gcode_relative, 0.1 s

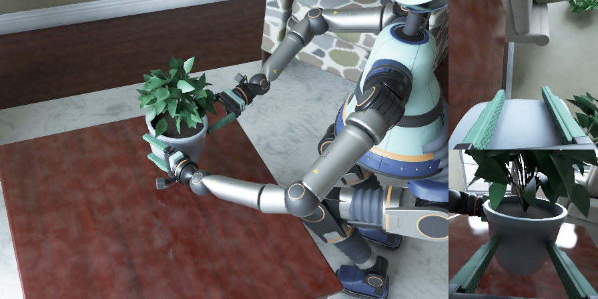R 539 196 588, 48 86 -19, 87 -49 -1, 80. L 632 348 569, 90 -40 -15, 17 2 99, 62. Camera 14 1457 1753, 24 -69 -68, -92 -39 6

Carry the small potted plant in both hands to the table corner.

T1 G91 G1 X1.9 Y-18.9 Z1.0
T2 G91 G1 X2.1 Y-19.1 Z-0.3 A0.0 B0.0 C0.0 S62.0
